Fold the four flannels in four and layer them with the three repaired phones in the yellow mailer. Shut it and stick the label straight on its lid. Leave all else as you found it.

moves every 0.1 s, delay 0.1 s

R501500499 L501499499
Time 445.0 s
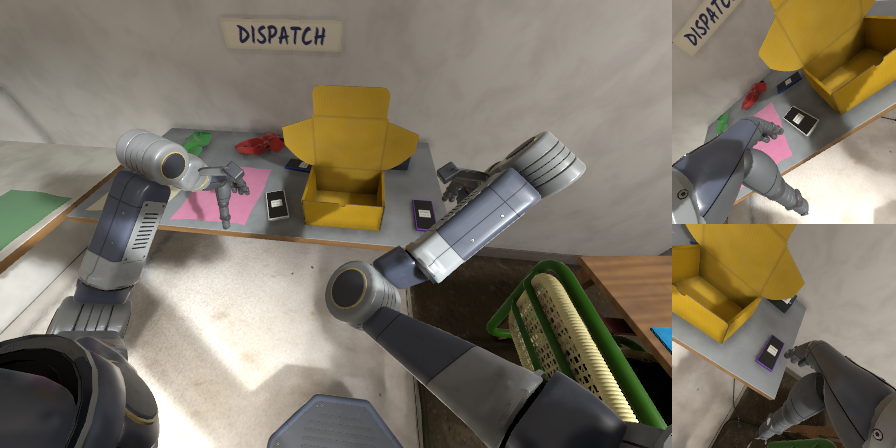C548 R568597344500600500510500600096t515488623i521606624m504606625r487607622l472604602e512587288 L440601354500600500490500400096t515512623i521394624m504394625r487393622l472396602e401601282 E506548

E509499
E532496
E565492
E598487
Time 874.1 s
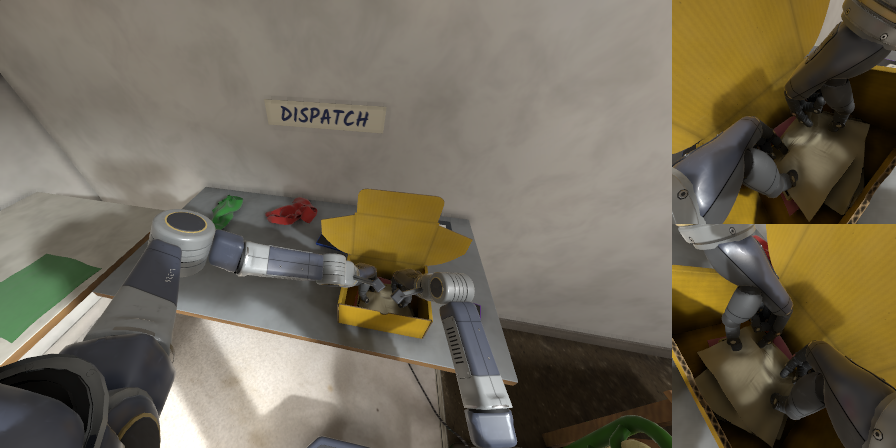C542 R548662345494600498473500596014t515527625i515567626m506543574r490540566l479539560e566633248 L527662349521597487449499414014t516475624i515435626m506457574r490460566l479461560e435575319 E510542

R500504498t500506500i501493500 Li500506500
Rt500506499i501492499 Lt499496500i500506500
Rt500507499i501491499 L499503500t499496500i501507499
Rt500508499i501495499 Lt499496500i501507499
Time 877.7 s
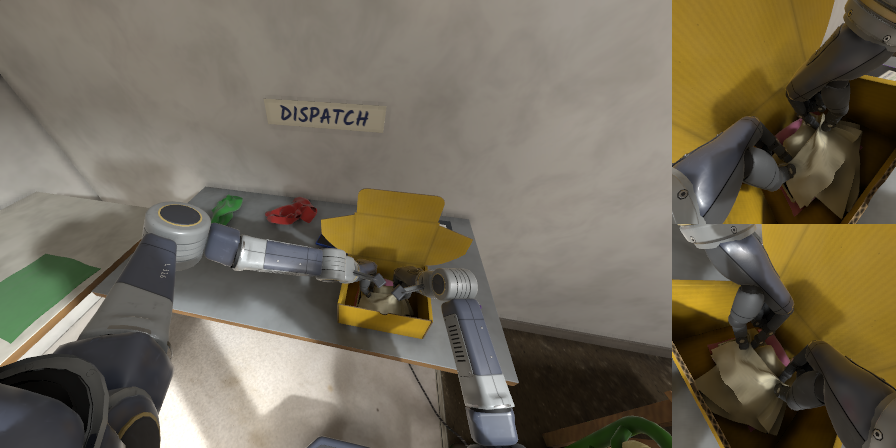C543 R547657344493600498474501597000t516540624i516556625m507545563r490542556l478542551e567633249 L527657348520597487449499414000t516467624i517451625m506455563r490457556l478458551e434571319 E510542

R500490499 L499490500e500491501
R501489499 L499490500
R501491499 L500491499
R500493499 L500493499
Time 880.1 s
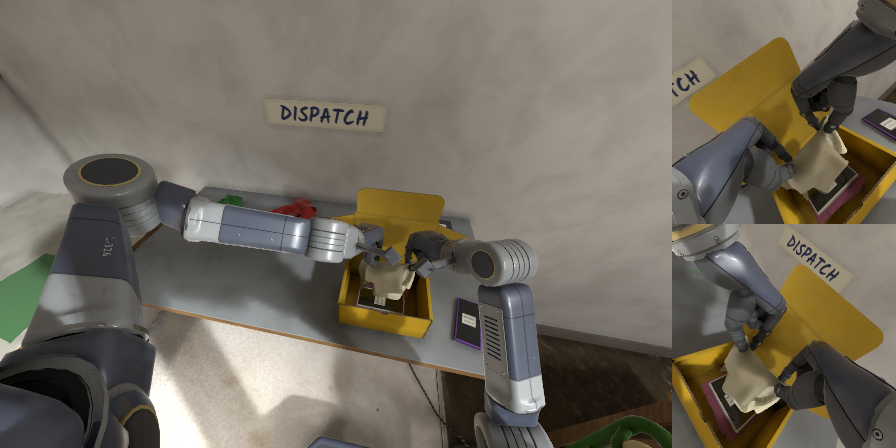C543 R546613339488598518475479595000t516541624i516556625m507545563r490542556l478542551e572629258 L526613344524596511454521414000t516467624i517451625m506455563r490457556l478458551e425548315 E510542

R498474494507500499500 L498474493507500499500e496485496
R498475493507500499500 L498475493507500499500e496488496
R499477494507500500500 L498478494506500499500e496490496
R499480495506500500500 L498480495506500499500e497491496
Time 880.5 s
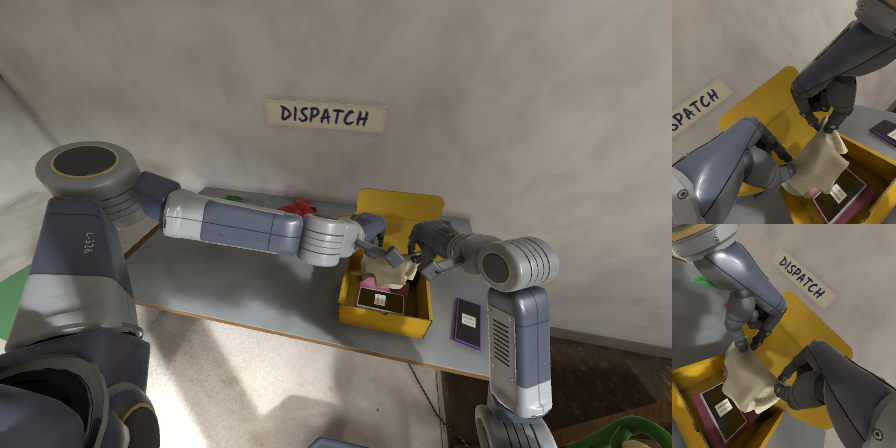C543 R546603338489595529475470592000t516541624i516556625m507545563r490542556l478542551e572627261 L525603342526594521454531416000t516466624i517450625m506455563r490457556l478458551e423543313 E510542

R499484496504500499500 L499484496505500499500
R499489497503500499500 L499488496503500500500
R499494498
hold
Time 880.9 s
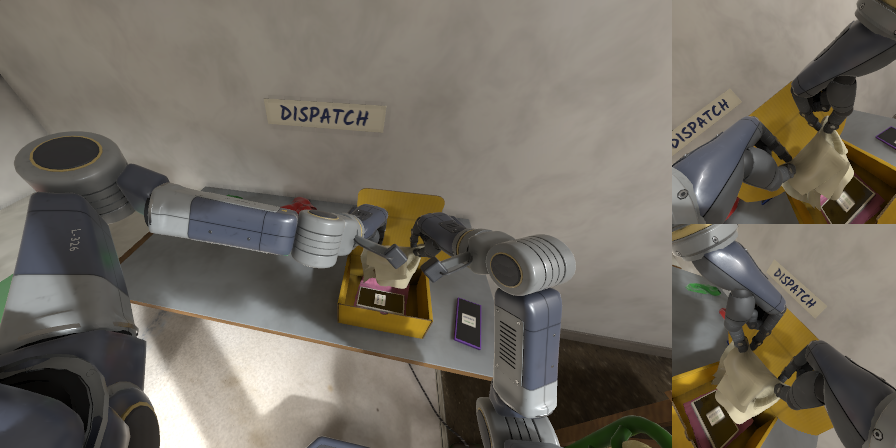C543 R545598337490594533475465590000t516541624i516556625m507545563r490542556l478542551e573626263 L525597341526593525455535418000t516466624i517450625m506455563r490457556l478458551e423541312 E510542

hold
hold
L500499499
hold
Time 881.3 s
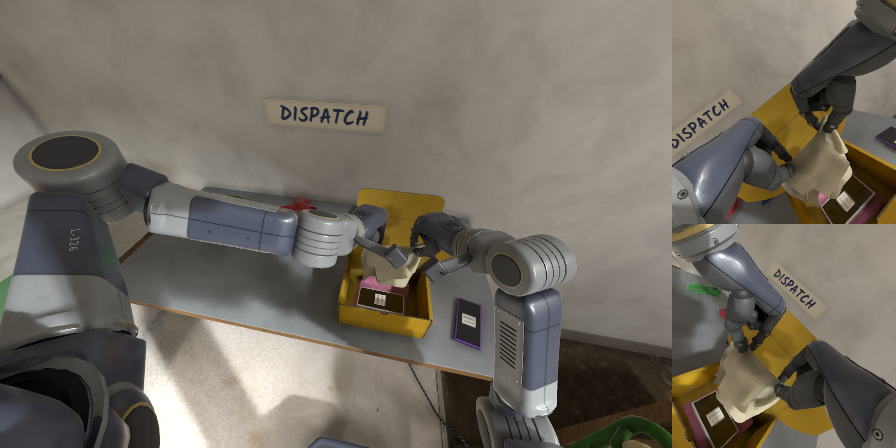C543 R545598337490594533475465590000t516541624i516556625m507545563r490542556l478542551e573626263 L525597341526593525455535418000t516466624i517450625m506455563r490457556l478458551e423540312 E510542

hold
hold
hold
hold
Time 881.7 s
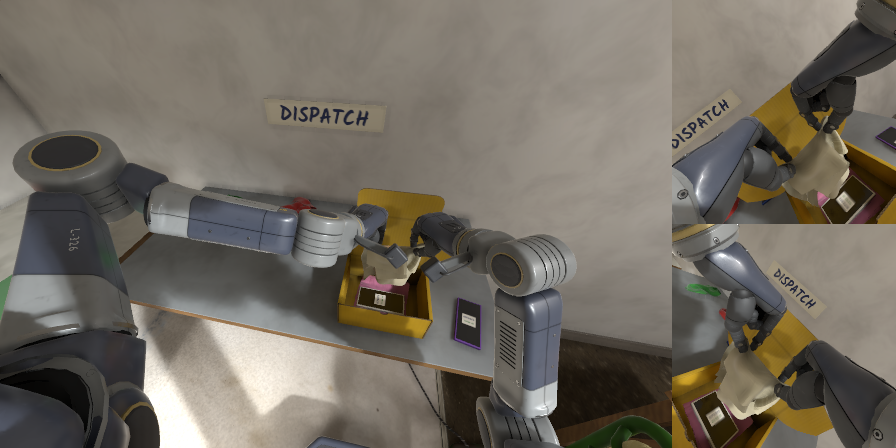C543 R545598337490594533475466590000t516541624i516556625m507545563r490542556l478542551e573626263 L525597341526593525454535418000t516466624i517450625m506455563r490457556l478458551e423540312 E510542

hold
hold
hold
hold
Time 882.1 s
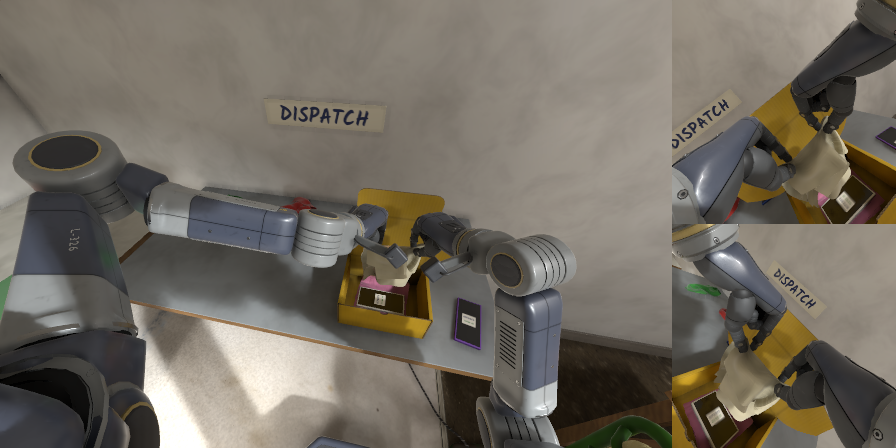C543 R545598337490594533475466590000t516541624i516556625m507545563r490542556l478542551e573626263 L525597341526593525454535418000t516466624i517450625m506455563r490457556l478458551e423540312 E510542

hold
hold
hold
hold
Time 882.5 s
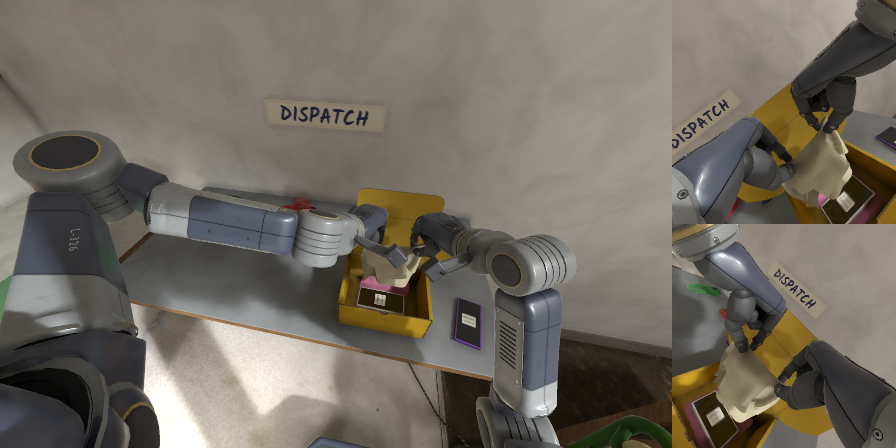C543 R545598337490594533475466590000t516541624i516556625m507545563r490542556l478542551e573626263 L525597341526593525454535418000t516466624i517450625m506455563r490457556l478458551e423540312 E510542

hold
hold
R497499499 L496500499
R494500499 L493500499
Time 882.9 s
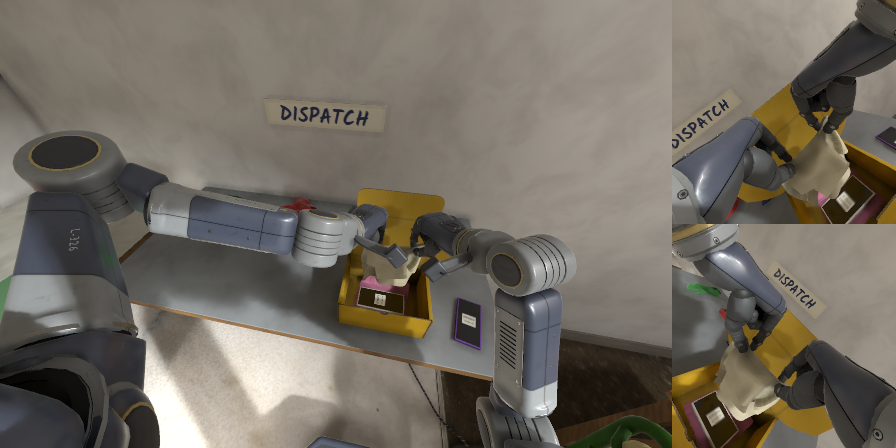C543 R545598337490594533475466590000t516541624i516556625m507545563r490542556l478542551e573626263 L524597341526593525454535418000t516466624i517450625m506455563r490457556l478458551e422540312 E510542

R491500499500499500500 L490500499
R488500499 L488500499500499500500
R486500500500499500500 L485500499
R484501500500499500500 L483501498500499500500
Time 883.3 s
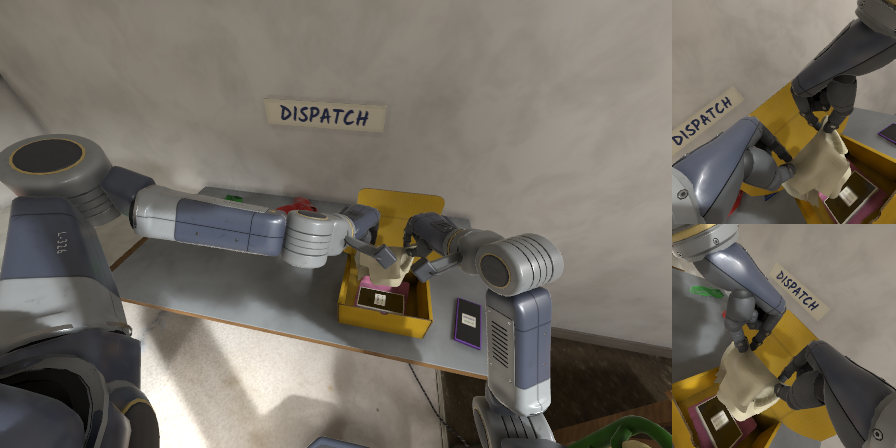C543 R541598337489594533474466590000t516541624i516556625m507545563r490542556l478542551e572626263 L520598341526593525455535418000t516466624i517450625m506455563r490457556l478458551e419541311 E510542

R482502500500499500500 L481501499499499500500e480513492
R480502500499498500500 L480502499499498500500e479513491
R478503500 L478503499
R477504500500498500500 L477504498500499500500e477511486
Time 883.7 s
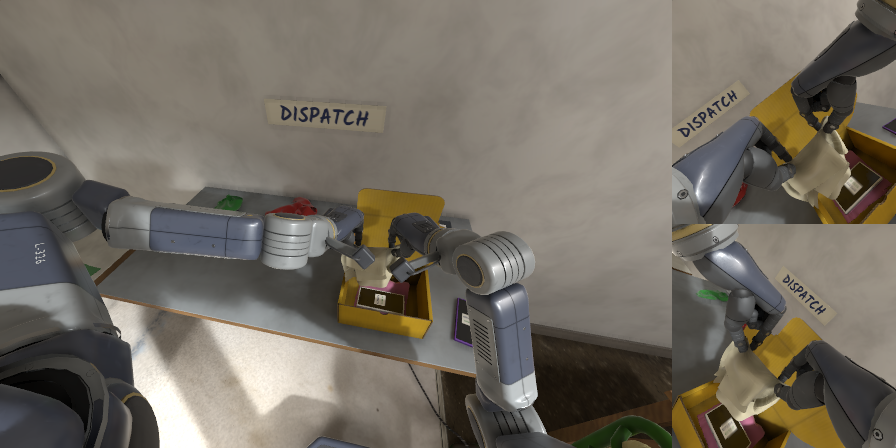C543 R532599337489594531471467590000t516541624i516556625m507545563r490542556l478542551e570626265 L512599341525593525457534416000t516466624i517450625m506455563r490457556l478458551e411544307 E510542

R476504499500498500500 L475504498499498500500e475517484
R475504499499498500500 L475505498499498500500
R475505500 L475506499499498500500
R475505500500498501500 L475506499499498500500
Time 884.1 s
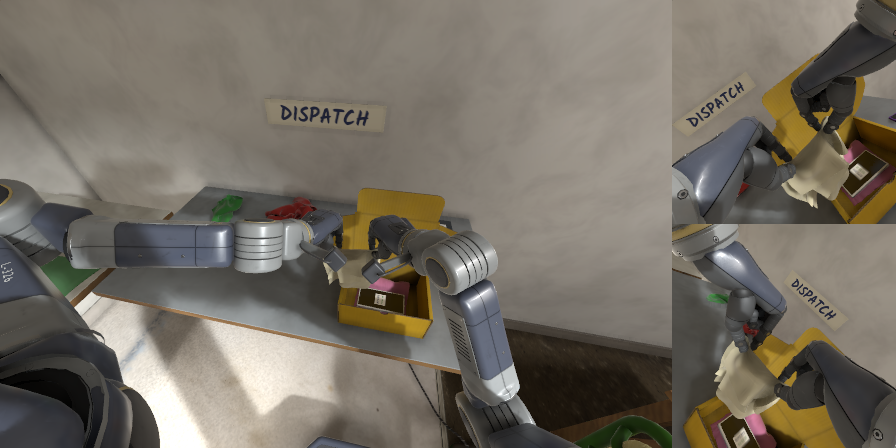C543 R520602338488595530469468589000t516541624i516556625m507545563r490542556l478542551e566625267 L499601341525594525460533415000t516466624i517450625m506455563r490457556l478458551e398550297 E510542

R475506499499498501500 L475506498499498501500
R476506499499498500500 L475506498499498501500e482499478
R476506500499498500500 L475507498e483497476
R476508500 L476508498498499500500
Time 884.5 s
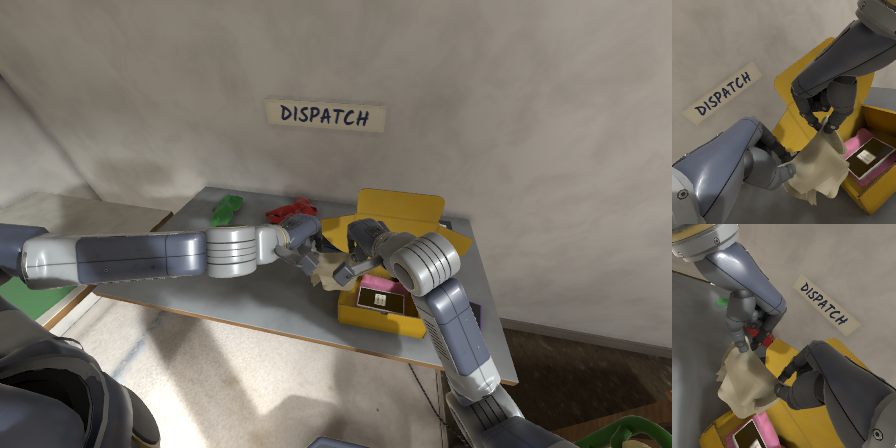C543 R510604338487595528467469589000t516541624i516556625m507545563r490542556l478542551e563625268 L489604341524594524462532413000t516466624i517450625m506455563r490457556l478458551e392551290 E510542

R477509499499499500500 L476509498498499500500
R477510498498498500500 L476510498498498500500
R477511498498498500500 L477511497498498500500
R477512499498499501500 L477512497498499501500
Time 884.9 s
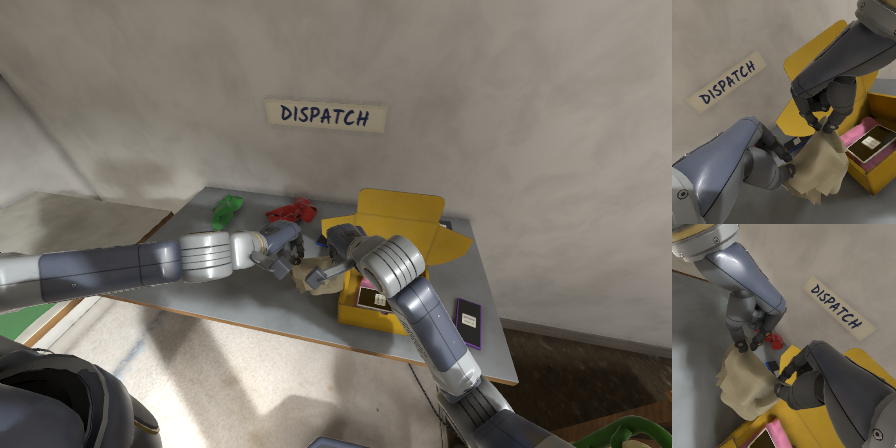C543 R500609338487596525465471589000t516541624i516556625m507545563r490542556l478542551e560624270 L478609340524595522464529411000t515466624i517450625m506455563r490457556l478458551e386550279 E510542

R477513499498499501500 L477512498498499501500e492495480
R478513498498499500500 L477513498498499500500e494495481
R478513499499499500500 L477514498498499500500e496497483
R478514499499498500500 L477515498498498500500e495496484
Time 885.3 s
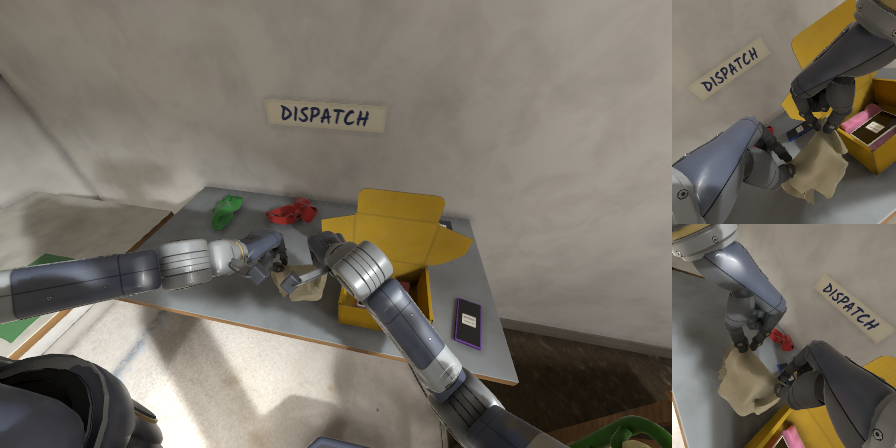C543 R489615337486597522463474589000t516541624i516556625m507545563r490542556l478542551e556624271 L468615339523595519465526410000t515466624i517450625m506455563r490457556l478458551e382549269 E510542

R478515499498498500500 L478515498498498500500e497497487
R479514500498499501500 L479514499498499501500
R480514501498499501500 L479514500498499500500
R479515501 L478515501498499500500
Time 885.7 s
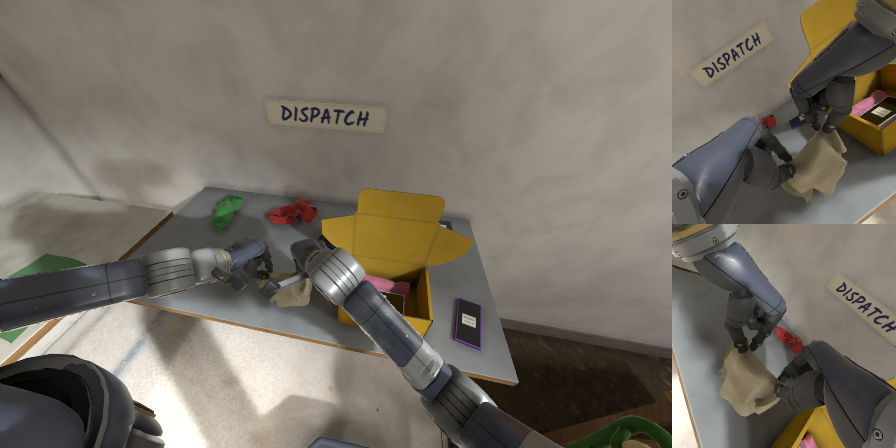C542 R479622338485597519461477589000t516541624i516556625m507545563r490542556l478542551e553623271 L458622339522596517467524409000t515466624i517450625m506455563r490457556l478458551e381548263 E510542

R477515501498499500500 L477515502498499500500
R476515502498500500500 L475515502498500500500
R475516502498500500500 L475516502498500501500
R476517502498500500500 L476517502497500501500
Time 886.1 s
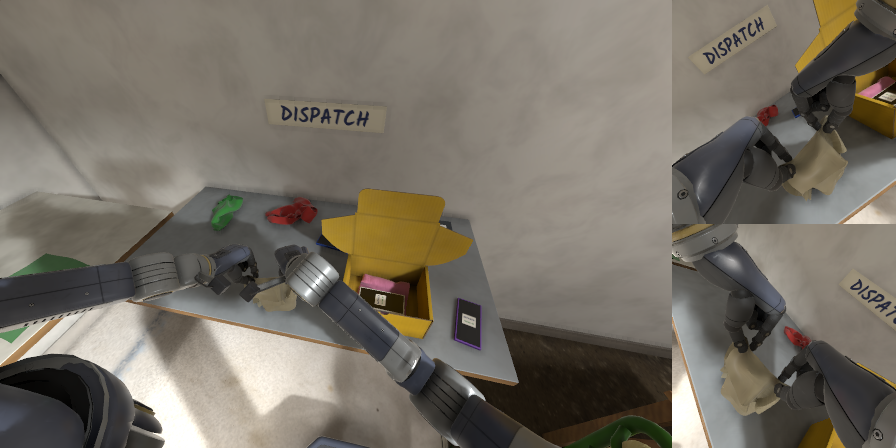C542 R467630339486598515460480590000t516541624i516556625m507545563r490542556l478542551e547621274 L446630340522597513468520408000t515466624i517450625m506455563r490457556l478458551e381543261 E510542

R480517502498500501500 L480517502497500500500
R485517502498500501500 L485517502498500500500
R493516503498500500500 L492517503498500500500
R499515506 L498516506
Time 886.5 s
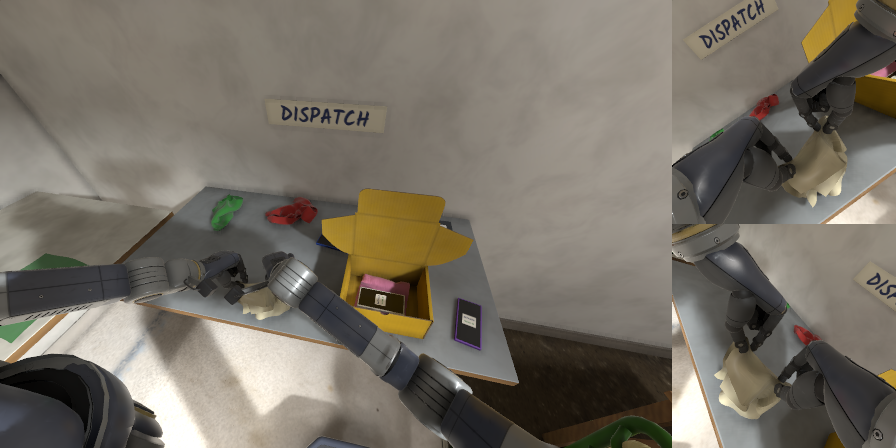C543 R460637340485598512460483590000t516541624i516556625m507545563r490542556l478542551e543620274 L439637341522597510468517407000t515466624i517450625m506455563r490457556l478458551e383541264 E510542

R503516513 L503515513
R506516520 L505516520
R506515524e502493509 L506516524
R506516523499500501500 L506516524
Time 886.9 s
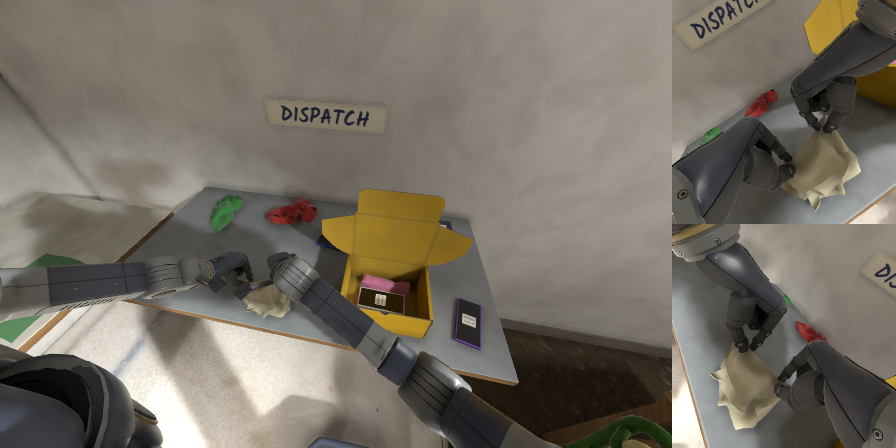C542 R461644347485598511460484590000t516541624i516556625m507545563r490542556l478542551e543619275 L440644348523597509468516407000t515466624i517450625m506455563r490457556l478458551e384547272 E510542

R506516521 L506515521499500501500
R506515519499500500500 L505515518
R506515517499500500500 L505514517499500500500
R505514516499500500500 L505514517498500500500
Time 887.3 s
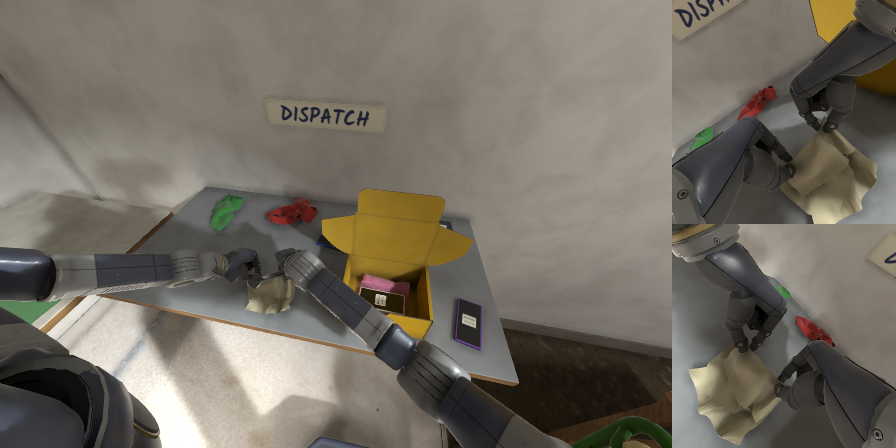C543 R463653358485598509460486591000t516541624i516556625m507545563r490542556l478542551e542615279 L442653359522597507467514407000t515466624i517450625m506455563r490457556l478458551e389553286 E510542

R505513515498500500500 L504514516
R505512515 L504513514499499500500
R504512513499500500500 L504511512499499500500
R504510511499500500500 L503510511499500500500
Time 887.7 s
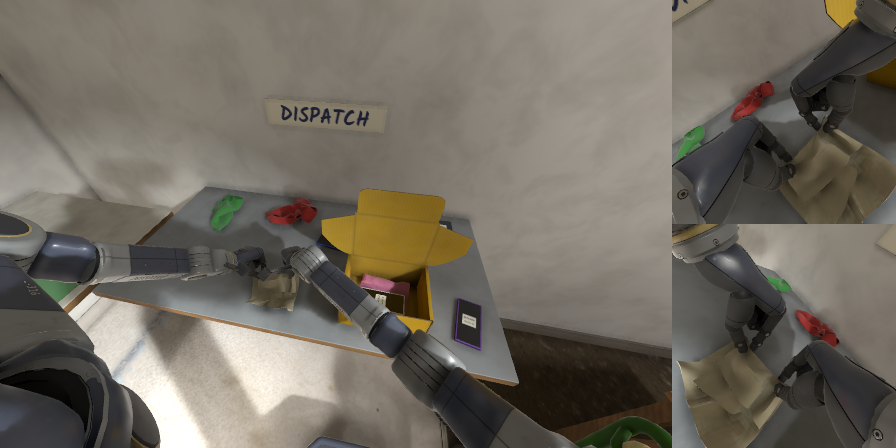C543 R465658364485599507460488591000t516541624i516556625m507545563r490542556l478542551e540612281 L444658365523597505468512406000t515467624i517450625m506455563r490457556l478458551e394554293 E510542

R503508508 L503509509499500500500
R503507507499501500500 L503507508499500500500
R503506506 L502505506
R502504504 L501504504
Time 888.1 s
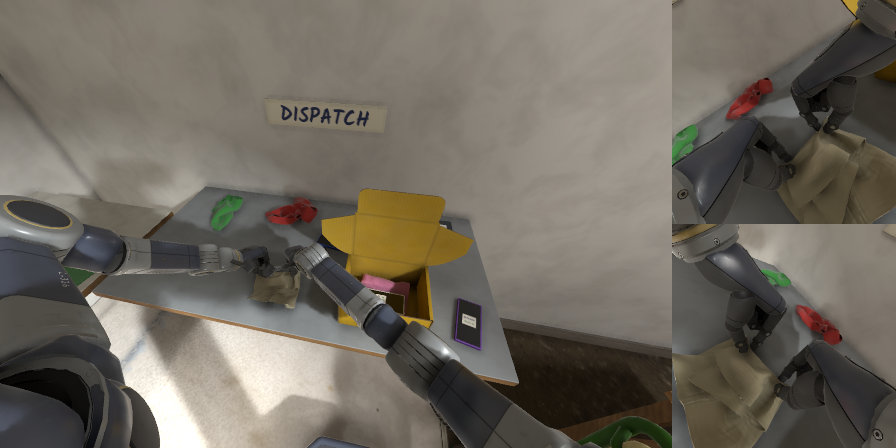C543 R466662368486599505461490591000t516541624i516556625m507545563r490542556l478542551e537608284 L445663369523597503468510406000t515466624i517450625m506455563r490457556l478458551e401556300 E510542

L501502501
R501499499
hold
hold
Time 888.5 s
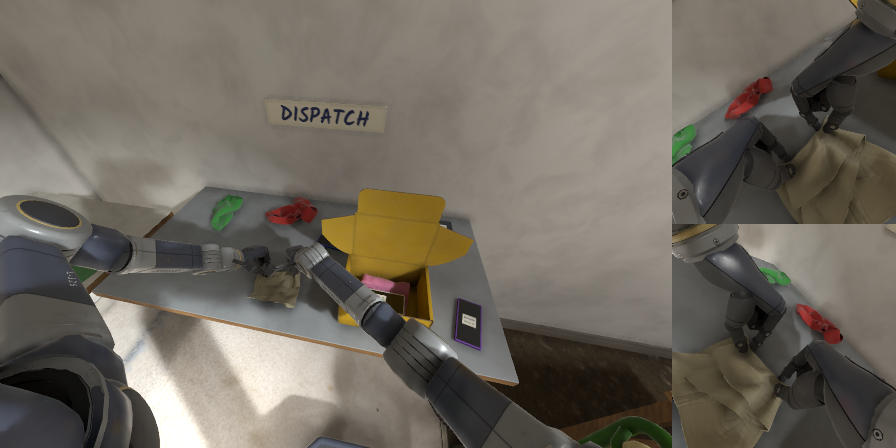C543 R466663369485599505461490591000t516541624i516556625m507545563r490542556l478542551e537608284 L445663370523597503468510406000t515466624i517450625m506455563r490457556l478458551e402556301 E510542

L501499499
hold
L501499499499500500500
R502499498
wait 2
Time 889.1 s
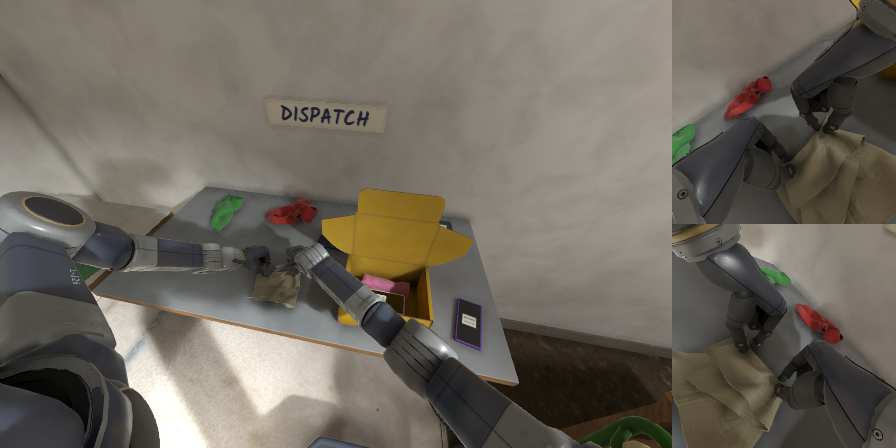C543 R466663369485599505461490591000t516541624i516556625m507545563r490542556l478542551e537608284 L445663370523597502468510406000t515466624i517450625m506455563r490457556l478458551e403556302 E510542

hold
Rt500508497i501492497m500500501 Lt501489497i502509496m500500501r500501501l500500501
Rt500497499i500502499m500499505r500498502l501499503 Lt500498499i500497500m500501505r500503503
Rt499486500i499512500m500499509r500498507l501497505 Lt499508500i498483501m500501509r500503508l501502505
R501499499t500482501i499516501m500499506r500498509l500498504 Lt499512500i497479500m500499508r500501505l501503507
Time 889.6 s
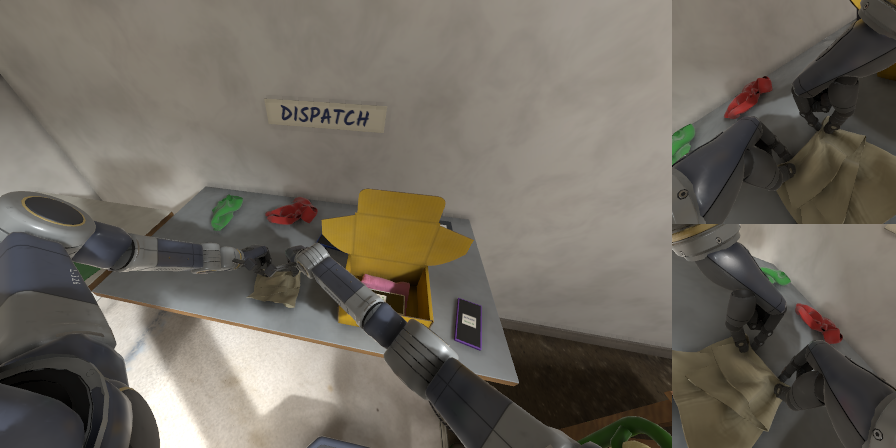C543 R466663369486599505461490591000t516539623i516557625m507544566r490541557l479541553e537608284 L445663370523597502468510406000t516466624i517448625m506456566r490459558l478458552e403556302 E510542

Rt500483501i499514501 Lt499513500i498480499m500500503r500500504
Rt500491500m500500502r500501503l500500502 Lt500507500i499490499m500500502r500500502l500501504
Rt500497500i500502500r500500502 Li500497500m500500502
Rr500500501 Lr500500502
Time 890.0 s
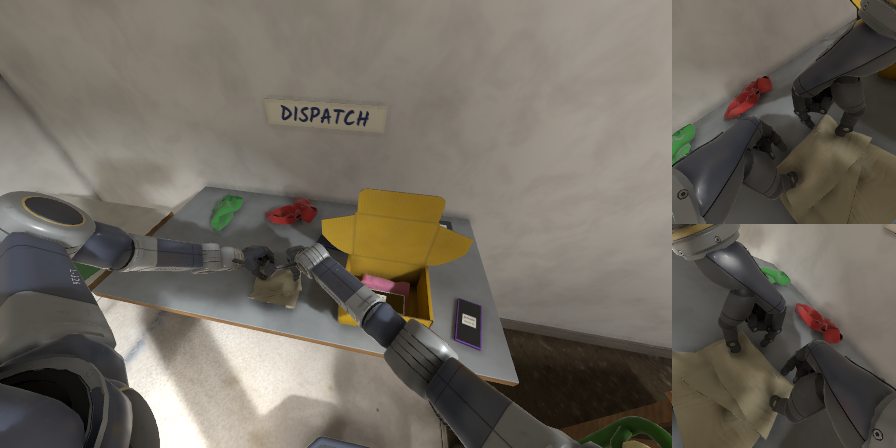C543 R466663369486599505461490592021t515522624i515572626m507544571r490540565l478539557e537608284 L445663370523597502468510406021t515478624i515427625m506456572r490460563l479461559e403556302 E510542

Rm500500502l500500502 Lm500500502r500500502
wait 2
Rl501500501
R501500499 L501500499
hold
R501499499
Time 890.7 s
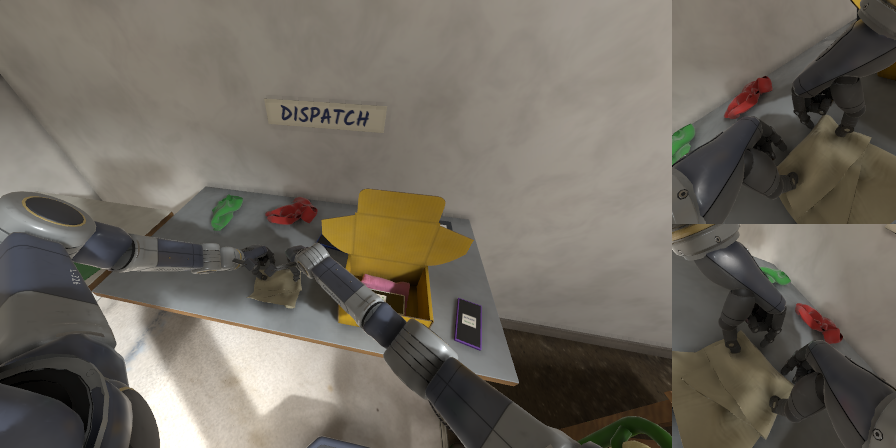C543 R466664369486599505461490592021t515522624i515572626m507544574r490540566l479539559e537608284 L445664370523597502468510406022t515479624i515428625m507456574r490460565l478461559e403556302 E510542

L501499499
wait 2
L501499499e497506498
Le493508494
hold
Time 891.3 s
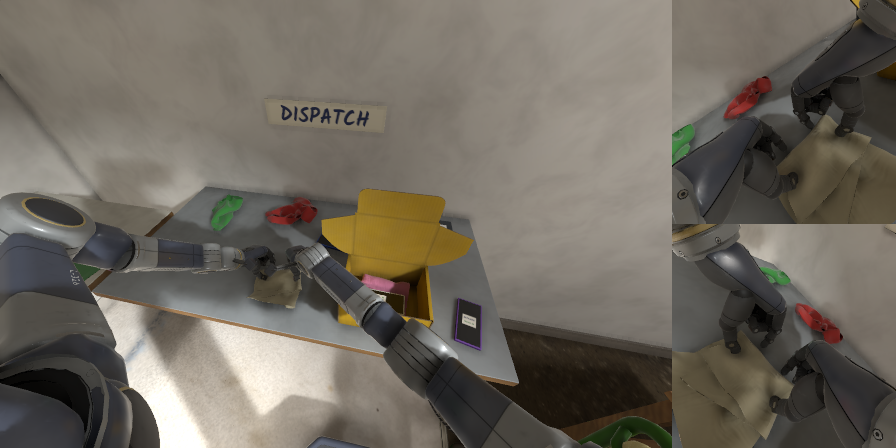C543 R466663369485599505461490591021t515522624i515572626m507544574r490540566l479539559e537608284 L445663370523597502467510406022t515479624i515428625m507456574r490460565l478461559e402557301 E510542

Le495509496
hold
Le495507495
hold
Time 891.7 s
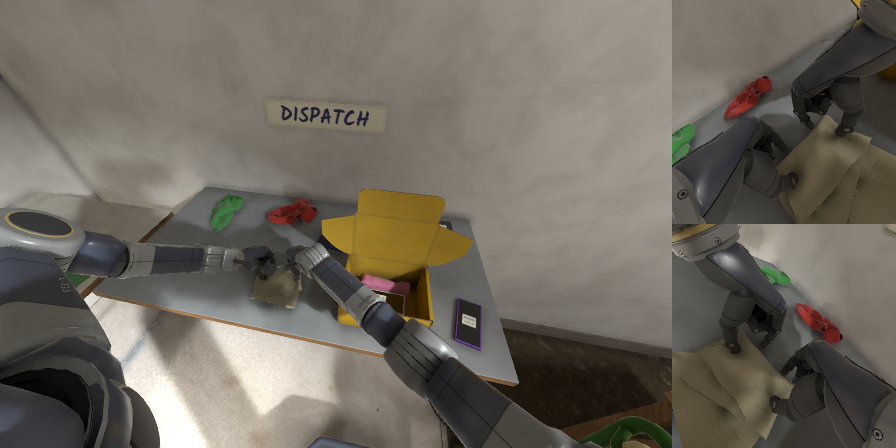C543 R466664369486599505461490591021t515522624i515572626m507544574r490540566l479539559e537608284 L445664370523597502468510406022t515479624i515428625m507456574r490460565l478461559e399560299 E510542

Le496509495
hold
Le496507495
hold
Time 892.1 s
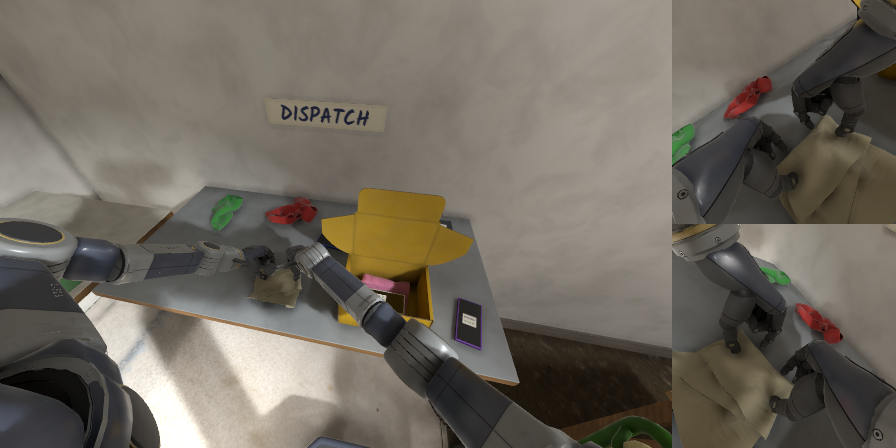C543 R466663369486599505461490591021t515522624i515572626m507544574r490540566l479539559e537608284 L445663370523597502468509406022t515479624i515428625m507456574r490460565l478461559e397562296 E510542

L501499499e497508496
Le497509496
Le497510496
hold
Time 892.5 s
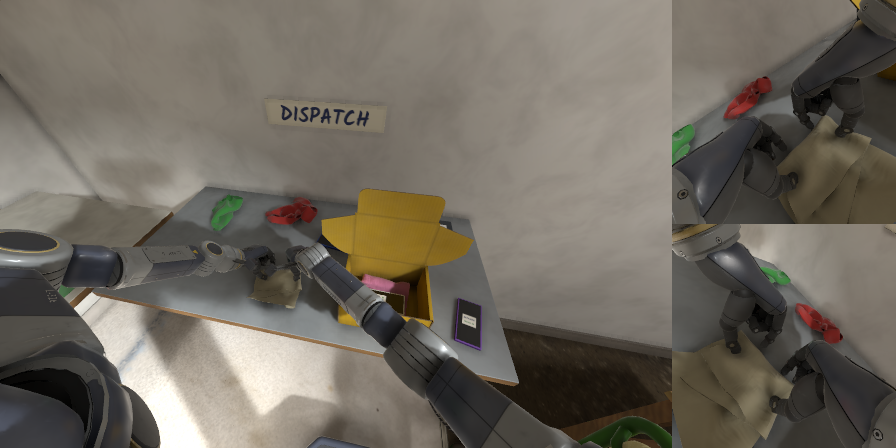C543 R466663369486599505461490592021t515522624i515572626m507544574r490540566l479539559e537608284 L445663370523597502468509406022t515479624i515428625m507456574r490460565l478461559e395565294 E510542

Le496511494
Le495513492
Le496515492
L501499499501500500500e496515491
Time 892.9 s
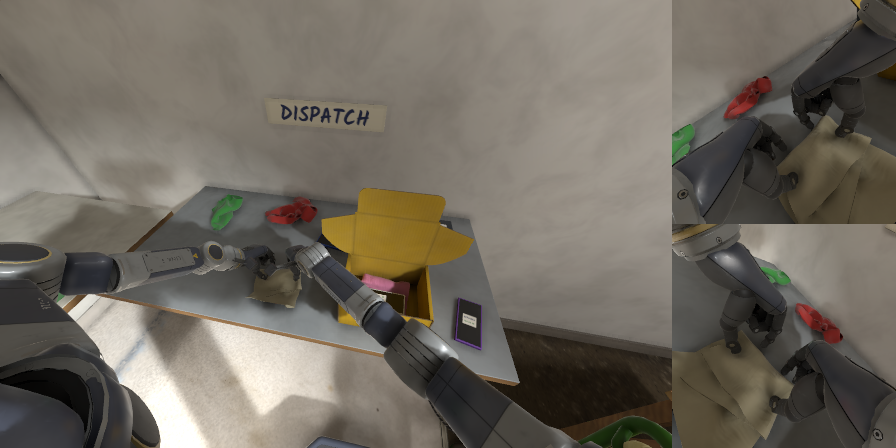C543 R466663369486599505461490591021t515522624i515572626m507544574r490540566l479539559e537608284 L445663370523597502468509406022t515479624i515428625m507456574r490460565l478461559e393568292 E510542

Le496518490
Le496522488
Le497526486
Le499530484
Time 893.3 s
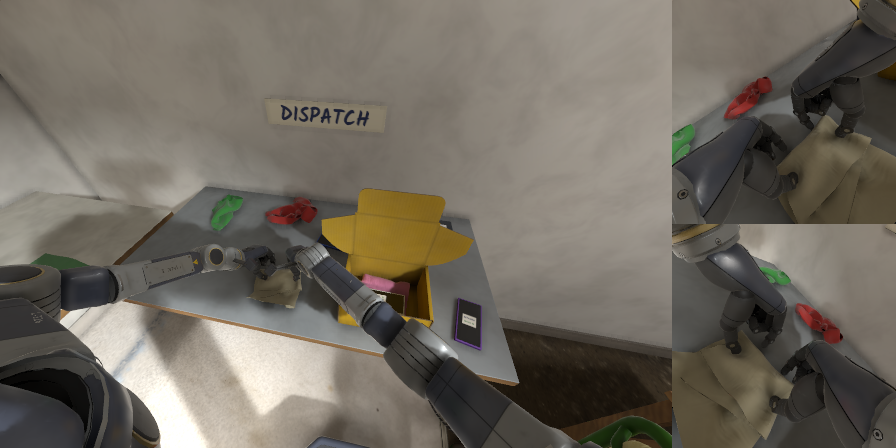C543 R466663369486599505461490591021t515522624i515572626m507544574r490540566l479539559e537608284 L445663370523597502468510406022t515479624i515428625m507456574r490460565l478461559e391578285 E510542

Le501526487
hold
hold
R501496498 L501495498
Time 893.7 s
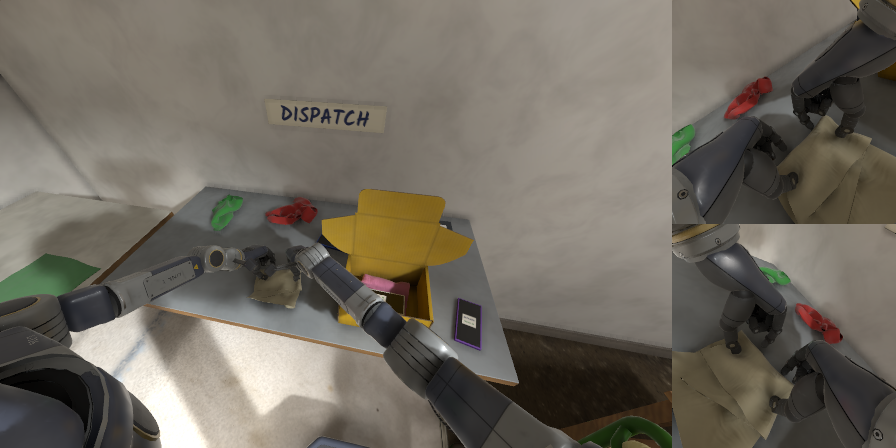C543 R466663369486599505461490591021t515522624i515572626m507544574r490540566l479539559e537608284 L445664370523597502468510406022t515479624i515428625m507456574r490460565l478461559e391585282 E510542

R501492498 L501491497
R501488497 L501488496e497480507
R501486496 L501485495e497467511
R501483496 L501481495e499463512
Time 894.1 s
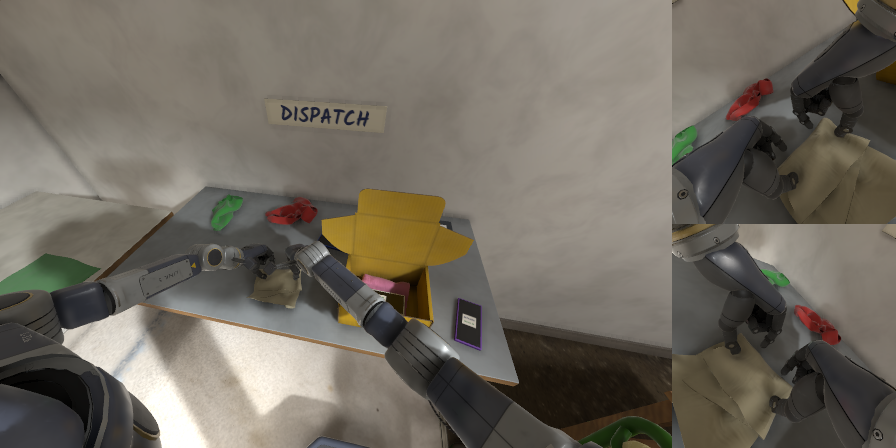C543 R466660369485599505461490591021t515522624i515572626m507544574r490540566l479539559e538608284 L445660370523597503468510406022t515479624i515428625m507456574r490460565l478461559e390575284 E510542

R501480495 L501480495e500465509
R501479494499499500500 L501479495e501471506
R501478493 L501478495
R503476492501501500500 L500479495500500501500
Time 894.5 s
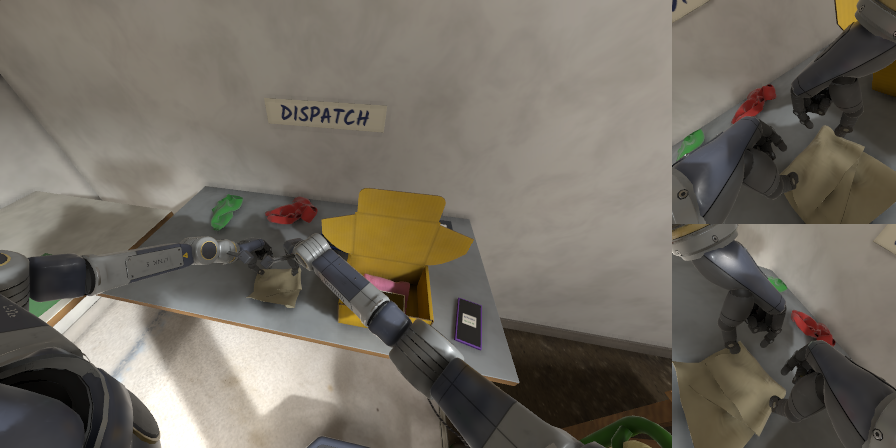C543 R466653367486599504461490591021t515522624i515572626m507544574r490540566l479539559e540609284 L445653368523597503468510406022t515479624i515428625m507456574r490460565l478461559e389564286 E510542

R507478490 L500481496500501501500
R512476489501502500500 L500480497e500485498
R516476487 L500480497e500483497
R521477485500501500500 L500481498500501500500e501483498
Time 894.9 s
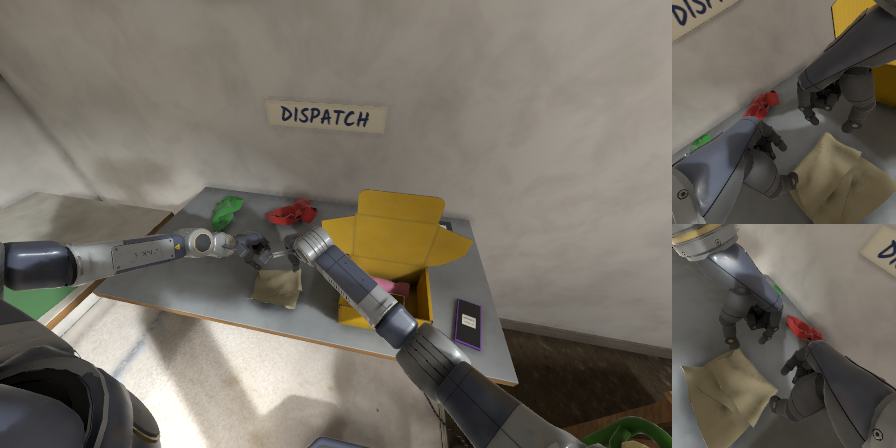C543 R470641363486599506463489592021t515522624i515572626m507544574r490540566l479539559e545612283 L444643367522598503467510406022t515479624i515428625m507456574r490460565l478461559e389552285 E510542

R524477484501502500500 L500482498e502485499
R527479483501502500500 L500484497500501501500e501489498
R529481482500502500500 L499485497501501501500e500489496
R529483482500502500500 L499487498
